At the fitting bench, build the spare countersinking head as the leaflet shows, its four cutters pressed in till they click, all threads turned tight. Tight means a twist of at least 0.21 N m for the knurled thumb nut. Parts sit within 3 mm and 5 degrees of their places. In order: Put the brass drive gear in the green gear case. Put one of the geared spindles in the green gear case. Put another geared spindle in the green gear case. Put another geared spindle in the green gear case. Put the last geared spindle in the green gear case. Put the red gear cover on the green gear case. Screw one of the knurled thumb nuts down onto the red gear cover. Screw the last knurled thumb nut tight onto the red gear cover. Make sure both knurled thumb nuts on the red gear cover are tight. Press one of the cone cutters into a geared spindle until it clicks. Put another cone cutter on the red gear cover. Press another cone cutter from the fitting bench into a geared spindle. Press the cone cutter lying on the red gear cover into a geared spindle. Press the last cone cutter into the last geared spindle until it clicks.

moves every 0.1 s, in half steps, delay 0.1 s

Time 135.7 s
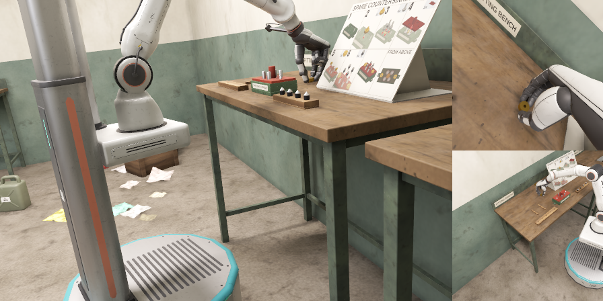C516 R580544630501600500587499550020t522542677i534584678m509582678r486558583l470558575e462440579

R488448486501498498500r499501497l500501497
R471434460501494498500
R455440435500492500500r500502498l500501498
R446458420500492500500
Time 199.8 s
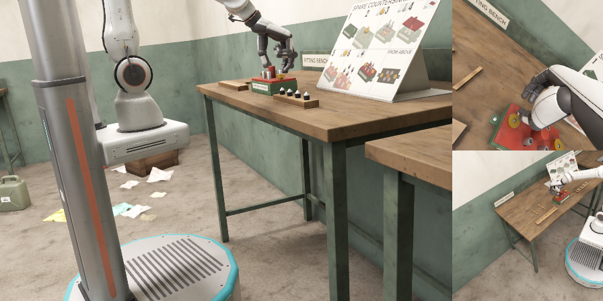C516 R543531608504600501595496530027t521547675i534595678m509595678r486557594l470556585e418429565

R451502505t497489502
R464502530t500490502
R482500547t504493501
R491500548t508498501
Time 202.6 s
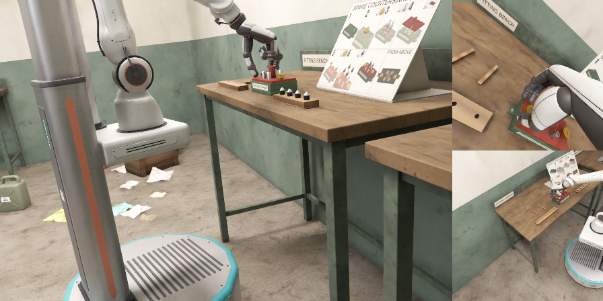C516 R531531613504600501595496532034t525540676i534595678m509595678r486557594l470556585e409430561

R517500455500480500500t497499500
R522500462500478500500t497498500
R534500486500472500500t497498500
R539500515500466500500
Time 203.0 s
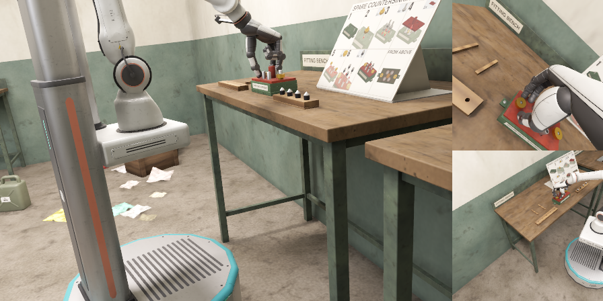C516 R536531606503600501588496548035t522539676i534595678m509595678r486557594l470556585e414429564

R508500532500462500500
R475498529500462500500
R465498513500462500500
R475498496499466502500t505503500
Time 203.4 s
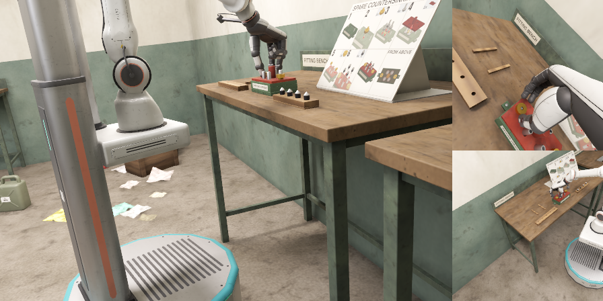C516 R534531610503600501571498571038t518535677i534595678m509595678r486557594l470556585e419429565

R486498492500480503500t504503500
Rt501501500
hold
R500500497500500500500
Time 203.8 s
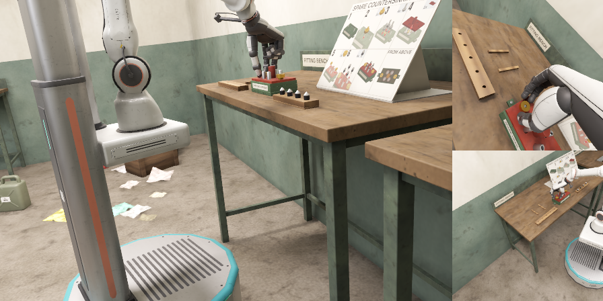C516 R532531609501600501564498577036t522538676i534595678m509595678r486557594l470556585e419429565

hold
hold
Rt500503500i499496500m500497500
Rt500504500i499495500m500496500
Rt500504500i500495500m500496500
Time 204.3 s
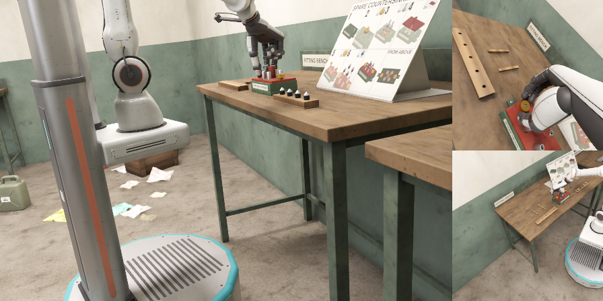C516 R532531609502600501564498577033t522540676i534593678m509594678r486557594l470556585e419429565

Rt500504500i500495500m500496500
Rt500503500i500495500m500496500
Rt499504500i500494500m500496500
Rt499499500i500499500m500495500
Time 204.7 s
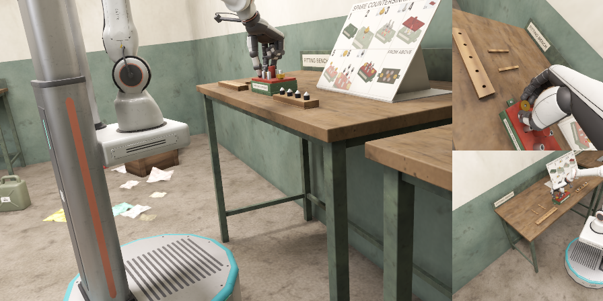C516 R532531609502600501564498577024t522543677i534588679m509589678r486557594l470556585e419429565

Rm500499500
R500500500t501515496i498491497m500494497r500500498l500500498
Rt503529491i498484495m499489495r500500496l500500496
Ri498485495m499489495r500500496l501500496
Rr500500496l501501496
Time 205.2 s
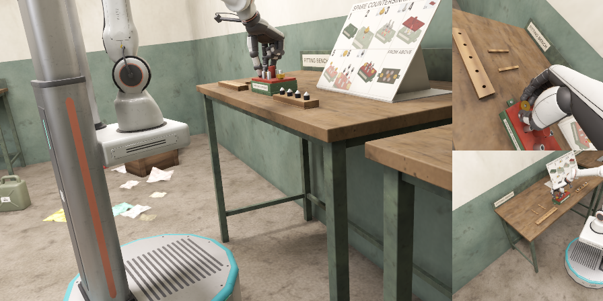C516 R532531609501600501564498577019t522545676i534586678m508586677r486557590l470556581e420429565

Ri497486495r500500496l501501496
R500498500t502527491m500489496r500500496
Ri497485495r500501496l500501497
R500498500500504500500t502529490m500489495r499501496l500501497
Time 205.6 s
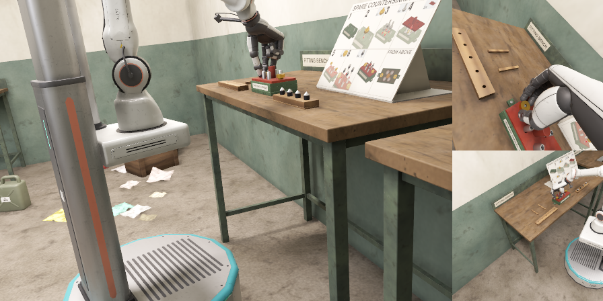C516 R532531609501600501564498577019t521545676i534586678m508585677r487557586l470557577e419429565

R498498499500518500500t503529490r499501496l500501497
R498500499499532502500t503531489i497484494m500488494r499501497l500501497
R498500499497540500500t505534487i496482493m499486493r500502497
R498500499498542499500t506537486i496481493m499484493l500501498
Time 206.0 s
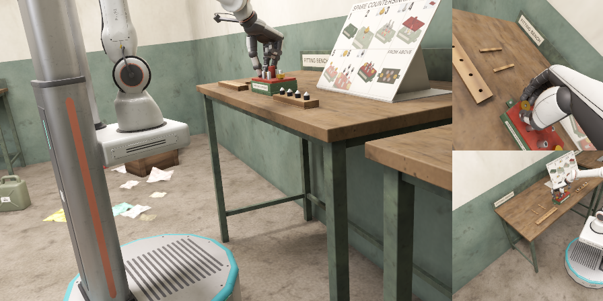C516 R532531609501600500579499562018t519546676i535585678m509586677r486558581l469559573e415429564

R498500499498538499500t507536486r500502498
R500500497498536499500r499502499
R500500497500534500500i496480493
R500500497500534500500
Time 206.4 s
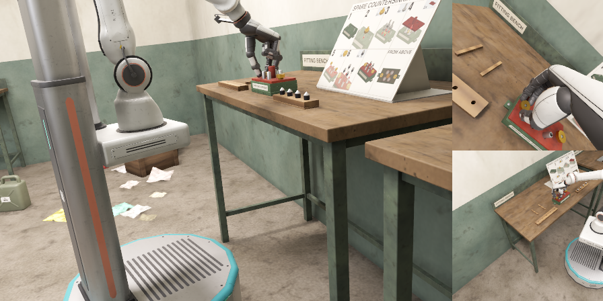C516 R532531610502600500592498538018t519546676i535585678m509586677r485560580l469559572e411429562

R500500497497534500500
R501500498497526500500
hold
R501500496500504500500t509532488i495482494m499485494r500501499
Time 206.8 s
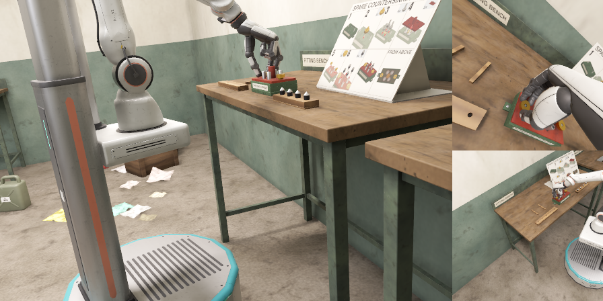C516 R532531610502600500598499522018t518546676i535585678m509586677r485561580l469559572e411429561

Rt509536486i495481493m499483493
Rt509536486m499484493
Ri495480492
hold
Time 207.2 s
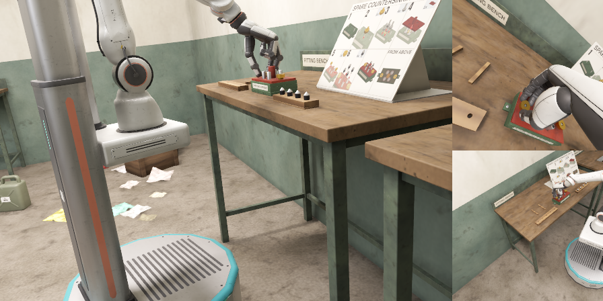C516 R532531610502600500598498521018t520546676i535585678m508586677r486561579l469559572e411429561

R501500496499510502500
R501500496499528502500
R501502496499538502500
R501500496497542500500
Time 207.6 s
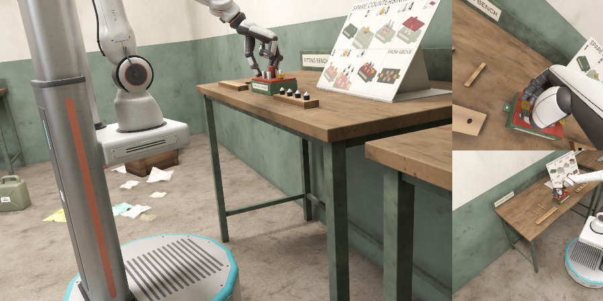C516 R532531610501600500600499505018t519546676i534585678m508586677r486561579l469559572e412429561

R501500496497552500500
R501500496499566502500t510536486
R501500496499556502500
R501500496497528500500t513536486i495479492
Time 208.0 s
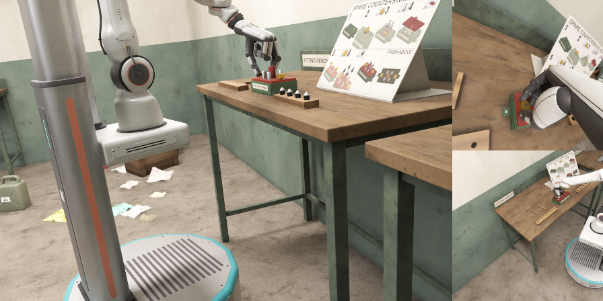C516 R532531610501600499594499466017t516546676i534585678m508585677r486561579l469559572e418429564

hold
Rt516537486
hold
Rt517537486
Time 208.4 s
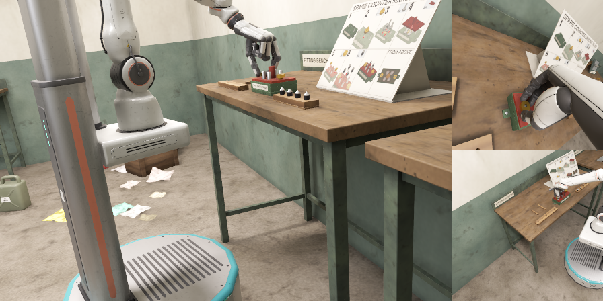C516 R532531610501600498593498464017t515546676i534585678m508585677r486561579l469559572e419429564

Rt517535487i496480492m500487494
Rt508517495i498490497m500494497
Rt499500500i499500500m499500500
Rt499499500i499501500m500501500
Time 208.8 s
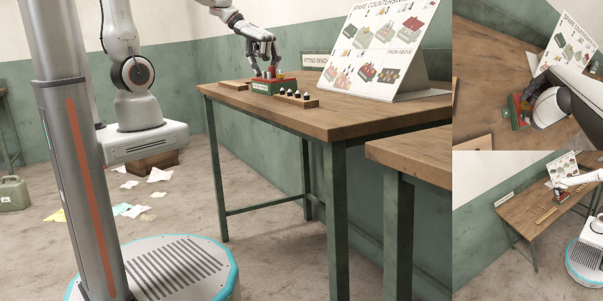C516 R532531610501600498593498464019t515545676i535585678m508585677r486561579l469559572e419429564

Rt500499500i499502500m500502500
Rt501499500i500502500m500503500
Rt501498500i500503500m499505500
Rt504493500i500509500m499512501r500499502l500499502
Rt506494500i500507499m500514501r500497509l501497508
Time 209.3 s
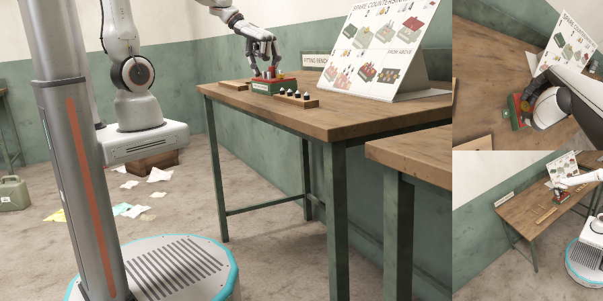C516 R532531610501600498593498464024t515542676i534589678m509585676r486561579l469559572e419429564

Rt505497501i500504500m500516502r500498506l501498506
Rt503500500m500514502r500496506l501498508
Rt501501500m500511502r500497505l501499506
Rl501498504
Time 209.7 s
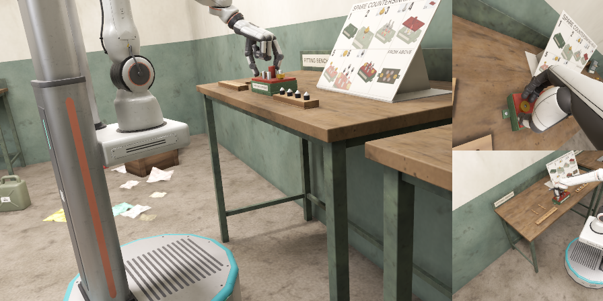C516 R533531610502600498593498463038t521538677i534595678m509600677r486557588l469556581e419429564

R498502496502484501500r500500503l501500502
R498502496502458501500m499502501r500501502l500500501
R496500495502442501500m499499501r500501502
R498500496502446501500m500495500r500501502
